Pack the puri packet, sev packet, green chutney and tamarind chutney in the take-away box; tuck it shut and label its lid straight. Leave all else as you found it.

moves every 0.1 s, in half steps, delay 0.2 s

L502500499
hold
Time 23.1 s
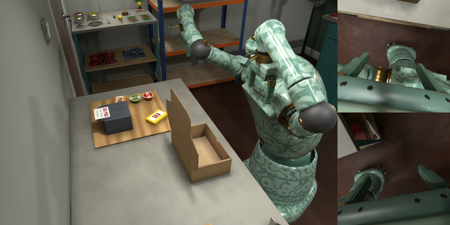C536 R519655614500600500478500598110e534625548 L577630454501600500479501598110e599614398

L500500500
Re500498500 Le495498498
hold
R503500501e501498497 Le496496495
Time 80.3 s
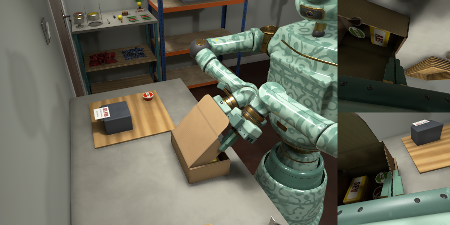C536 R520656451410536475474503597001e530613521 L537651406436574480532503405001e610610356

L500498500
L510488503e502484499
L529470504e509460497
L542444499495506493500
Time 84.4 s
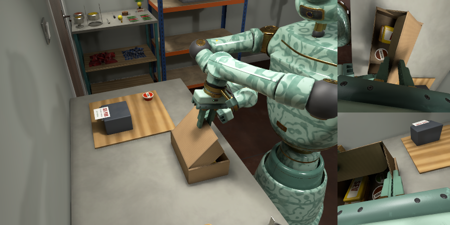C536 R520657451410535475474502597001e530613521 L525644427480598493407479471022e589588381

hold
R507498502e500508504
R518498504e501532508
R527496509e503546509
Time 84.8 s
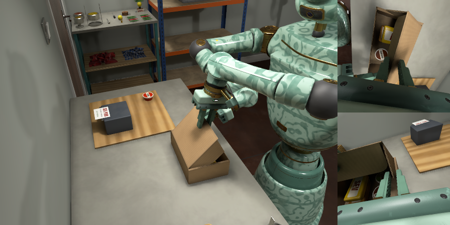C536 R520657451410536475474503597014e530613521 L525644427480598493407479471022e589588381

R535496515e507566512
R526496531e509578537 L502506499499500503500
R504496552e507562566 L507510502495498510500
R493496550499500503500e510552569 L507510502496498512500
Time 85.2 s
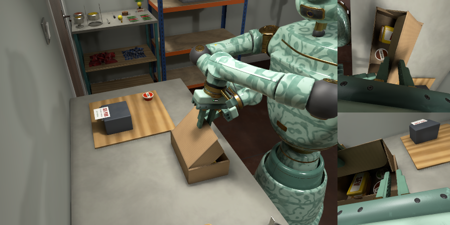C536 R526656454410536475474502597014e531623523 L525644427480598493407479471022e589588381

R496498525e522568547 L505504502
Re531580527 L503500501501500502500
Re534580517
R501498502e539576513
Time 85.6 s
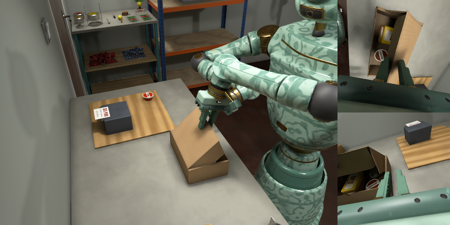C536 R526656462410536475474503597014e534637535 L526646427474596491408472471022e590589379

Re544572509 L500500500
Re545566507
Re548562504
Re551560500
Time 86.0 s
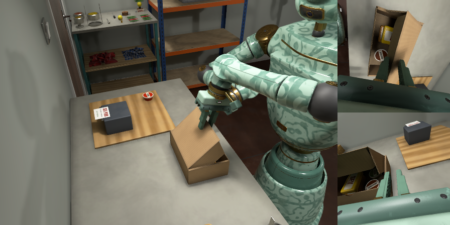C536 R526656462410536475474502597014e543654538 L526646427473596491408472471022e590589379

Re554558497
Re557554494
R500498500e560552491
Re565548487
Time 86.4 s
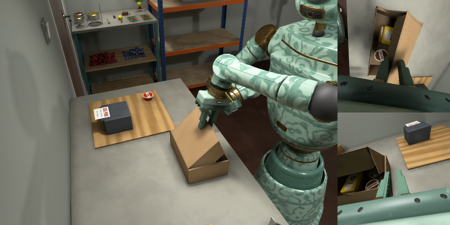C536 R526656462410536475474503597014e554667538 L526646427473596491408472471022e590589379

Re568546483
R502498499e572540480
Re576536476
R496492508502502499525e574530464 L503502501499500503500
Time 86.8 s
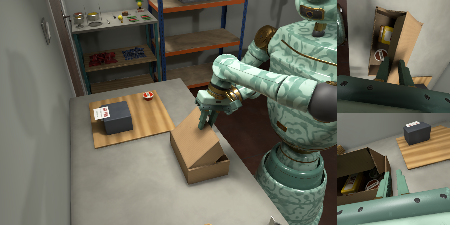C536 R526656462410536475474502597014e568678535 L526646427473596491408472471022e590589379

R480466537514514491500e548514429 L509512501495500515500
R460446570527526481500 L514522503492500524500
R446454597539536473500 L516526503491500529500
R438474615545544466500 L514528503492500531500
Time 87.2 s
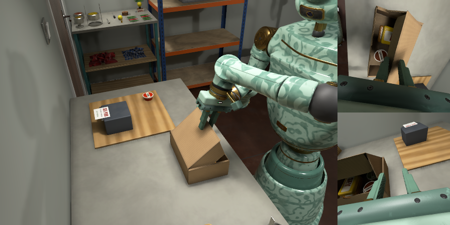C536 R524653466410540481478499598039e583684525 L527647427469594489410467472022e590589378

R437482623548546463500 L512530504492500531500
R439482625547546459500 L510528505491500529500
R441478624544546458500 L508522504491500522500
R442476621544546458500e420438478 L507518502496500512512
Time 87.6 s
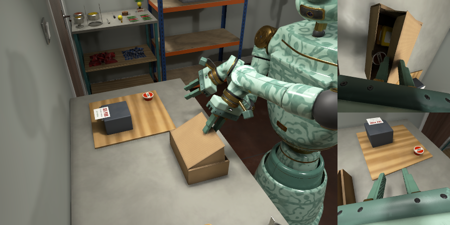C536 R511646489423561522503470595039e579676502 L530653428448584483420445475022e592591375

R445474616542544459500e419438496 L505514502505500485500
R450474606539540460500e424442509 L505510502511500462517
R462478582529530470500e441452513 L510504503515500450500
R474482557520520480500e460468513 L515500505517500447511
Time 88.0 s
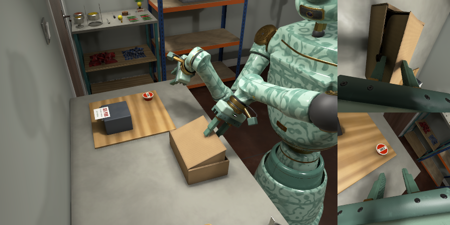C536 R498642516460566563516437576039e563662496 L532657429443580482424440476034e591593375

R487486528512510491500e480482509 L517496506516500451500
L517496506514500457500
R501496502 L513502506512500464500
L508508504509500473500
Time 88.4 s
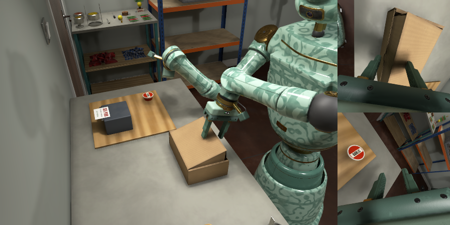C536 R492640528482560578515423562039e554655498 L534657429476597492408475471058e590594377

L505512502506500483500
L504514500503500490500
L504516500
L502518499499500498503
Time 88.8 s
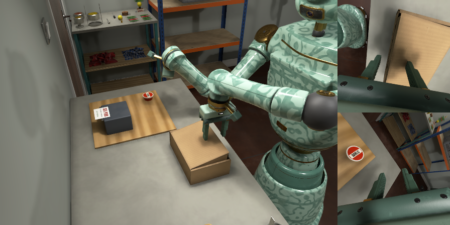C536 R491639528482559578516423562039e554655498 L536659430498600499405498470058e588595379

L502518499
L502516499
L500510500
hold
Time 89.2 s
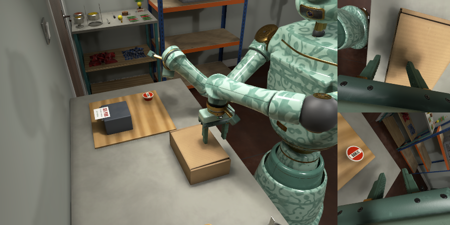C536 R491639529482559578516423562039e554655498 L536663430500600500405500470061e587597380

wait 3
L502502499
L502504499
hold
hold
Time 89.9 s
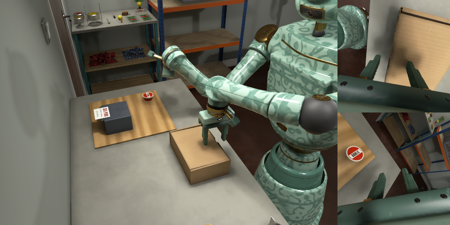C536 R492639529482559578516423562039e554655498 L536664430500600499404500470061e587598380

R499498498
R494492496501496502500
R484482487500492506500
R472472476502488510500e484490508
R464462466503482514500e478486515
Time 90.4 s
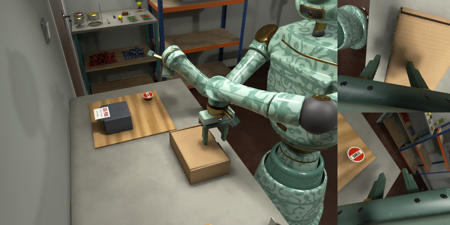C536 R490637527478559578515423562039e553654498 L536664430499600499404499470061e587598380

R456454456504478518500e475482518
R450446446505474519500e472474521
R449444438507470519500e468472524
R450444433509468518500e466468530
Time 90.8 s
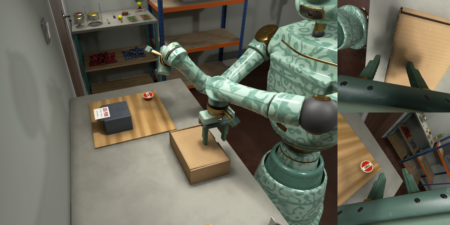C536 R482629519462554575515423562039e549651501 L536664430499600499404499470061e587598380

R450448429513466517500e464464535
R454458432515468512500e463458539
R456472439517470506500e465456543
R459490451518474502500e465452549
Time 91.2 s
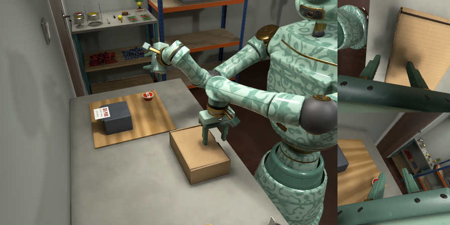C536 R471618504439542568511420559039e542644507 L536664430499600499404499470061e587598380

R459508470519480495500e467450555
R459524498520486491500e470448558
R459536528518496485500e477448560
R465546560516506481500e480448563
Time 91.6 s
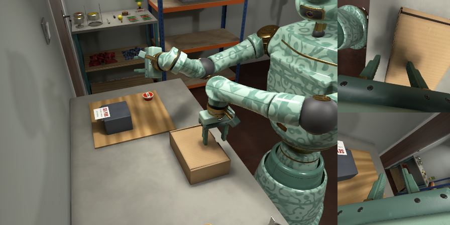C536 R462617496429533562502412548039e534633516 L536664430499600499404499470061e587598380

R471552589514514480500e484450566
R477552617509522479500e489450568
R487548639505530479500e494452566
R500542651503536480500e497456561
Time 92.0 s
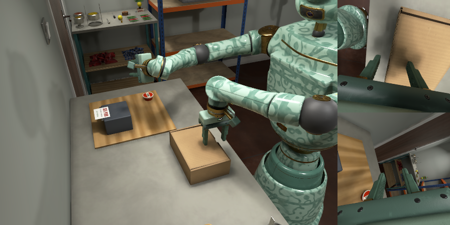C536 R455627511438533571493407537039e530622529 L536664430499600499404499471061e587598380

R513536657500540483500e501460561
R526530657496544484500e509464560
R536524651493544488500e509468554
R545520639493542492500e510472552
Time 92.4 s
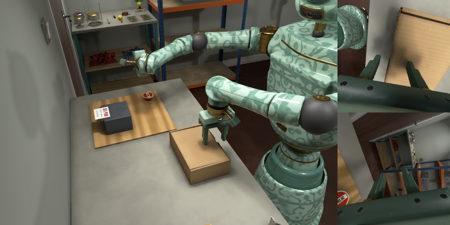C536 R455636545465538586491408538039e529612543 L536664430499600499404499470061e587598380

R548516623493540494500e513478546
R546512602494536496500e511482536
R544510584495532498500e512488532
R538506567496526500500e512486526
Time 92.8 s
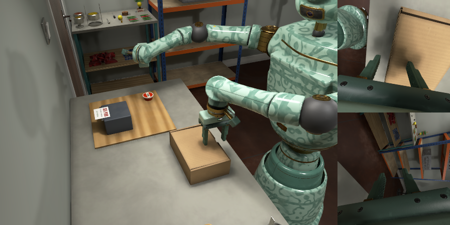C536 R465640574495544590499410544039e532606555 L536664430499600499404499470061e587598380

R529504549496518500500
R519502527497512499500
R509500514
hold
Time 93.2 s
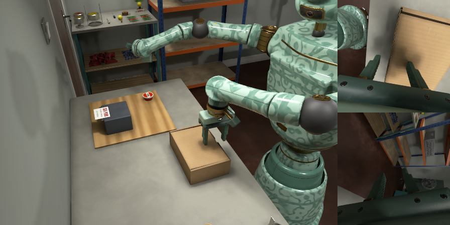C536 R472642588511547588506412546039e534604561 L536664430499600499404499470061e587598380

hold
hold
hold
L502476499
R501500497499500503500 L502446499
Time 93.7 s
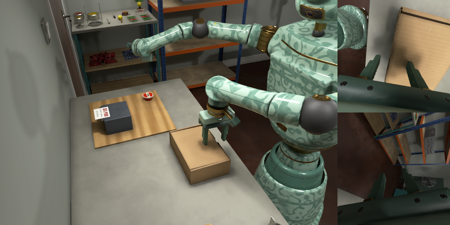C536 R472642589513547587506412546039e534604562 L536664430499600499404499470061e587598380

L501414502
L503398501500500500500
L503410501
L503438501
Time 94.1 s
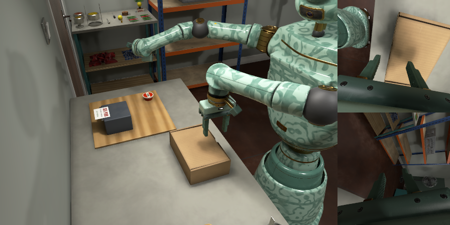C536 R472642588512547587507412547039e534604562 L536650430500600499405500470061e588592380

R500500500 L500470500
L500490500
hold
hold
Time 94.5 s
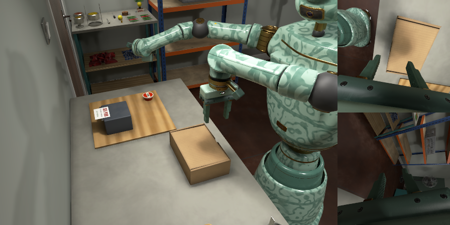C536 R472642589512547587507412547039e534604562 L536639430500600499405500470061e590584382

hold
B501501502
B504502505
B506503509
B508504513
B511506516
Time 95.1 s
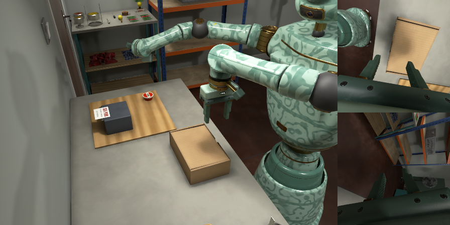C536 R471642587511547587507412547039e533604561 L536639429500600499405499470061e590584381

B513508519
B514509522
B516509526
B518510528
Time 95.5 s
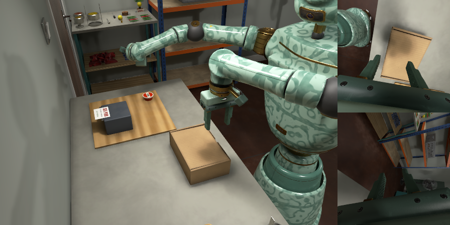C536 R463642574507547588505412547039e527604551 L536639420500600499406500465061e592584374

B520511529
B521512531
B521512533
B521513534
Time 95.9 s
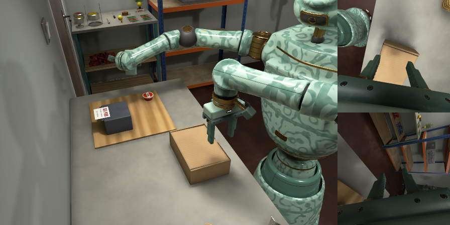C536 R451642551500547588501412547039e516604533 L536639403500600499410499457061e596584362

R503498501 B522513534
B522513533
B521513533
B521512532
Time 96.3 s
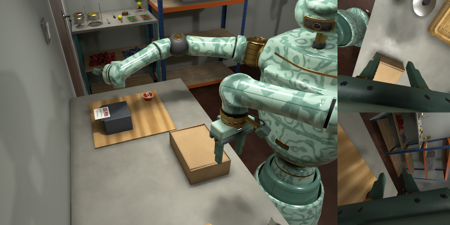C536 R439642522491547588496412547039e505604511 L539639383500600499414500448061e602584349

B520511530
B518511528
B517510527
B516509525
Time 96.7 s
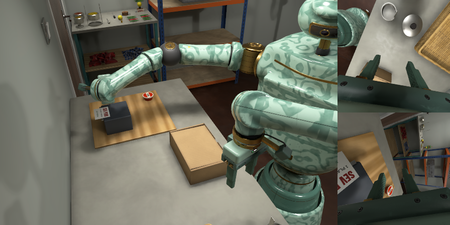C536 R430642492482547586491412546039e497604488 L543639364500600499420500440061e610584336

B514508521
B512507517
B510505515
B507504512
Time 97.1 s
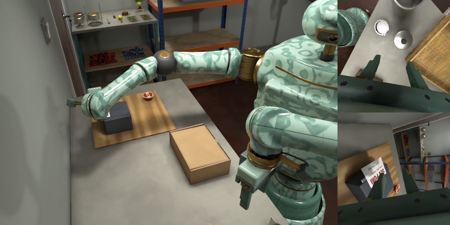C536 R425642469476547585488412546039e493604470 L548639350500600499425500434061e616584327

B505503508
hold
hold
hold
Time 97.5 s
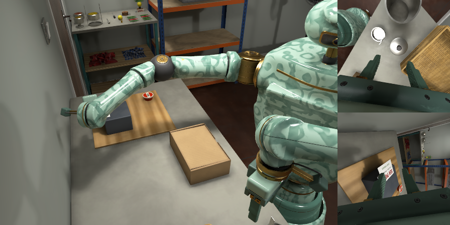C536 R424642458473547584486412545039e491604461 L550639343500600499427500432061e620584323

hold
hold
R500518506
R501538515500502500500
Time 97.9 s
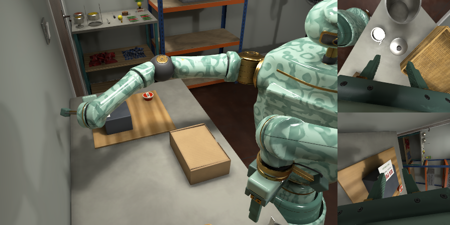C536 R424642458473547584486412545039e491604461 L550639343500600499427500432061e620584323

R499550520
R498552522502502499500
R494540525
R493526528
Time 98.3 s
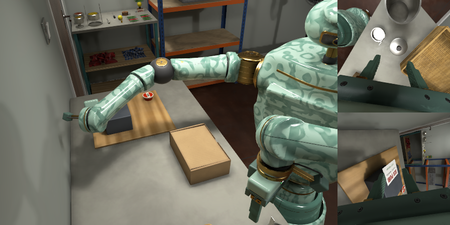C536 R423649460474547584486412545039e491607462 L550639343500600499427500432061e620584323

R494518530
R494514525
R497508516
hold
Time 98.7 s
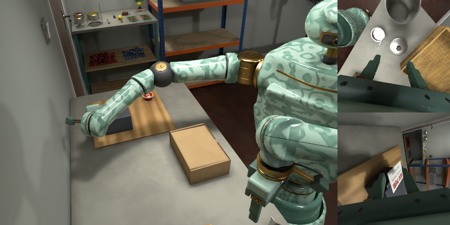C536 R422656466474546585486411544039e491611464 L550639343500600499427500432061e620584323

R500498500
R500498500500500500461
hold
R502498499
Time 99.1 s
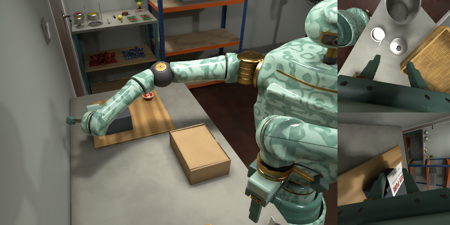C536 R421657468474546585486411544039e490612465 L550639343500600499427500432061e620584323

hold
hold
R501492502
R500486500
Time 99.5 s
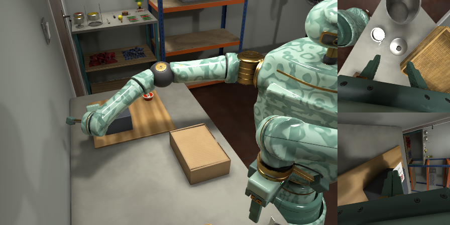C536 R421657468474546585486411544000e490612465 L550639343500600499427500432061e620584323

R502482499
R502480499
R501486502
R501494502
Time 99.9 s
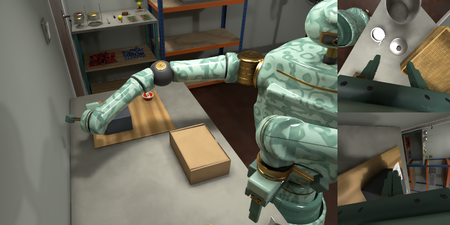C536 R421655468474547585486411544000e490610465 L550639343500600499427500432061e620584323

hold
hold
R502474495500494500500 L490500519509502507460
R501452487497486499500 L477500541519506516460
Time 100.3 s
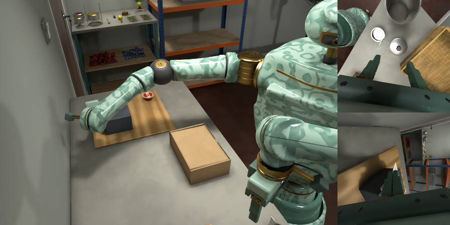C536 R421653468474547585486411544000e490610466 L550639343500600499427500432061e620584323

R505450466497466497500 L466500564531510525460
R507460444494444496500 L455500581540512532479
R510474430493432494500 L451500586542512538500
R513488425493428494500e510492562 L451498582542512538500
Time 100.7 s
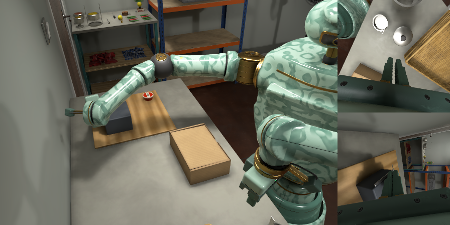C536 R422646464464548580479412543000e491605472 L545639351489599513424500435004e620589321

R520494420493426494500e514494561 L462498565532510529500
R528496415495426493500 L475498543522506520500
R540494413495426493500 L489498523
R550496411497426491500 L498500507504500505500
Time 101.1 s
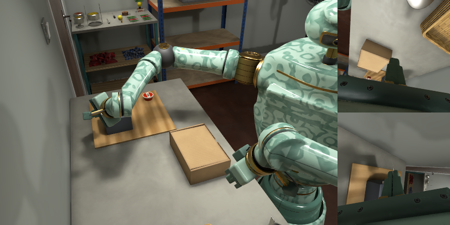C536 R424642448431553549455415529000e493603487 L535639368469586541419498441000e618604319

R560496408498426490500 L501498502501500502500
R569496404499426492500
R579496409499426492500
R588496414501426491500
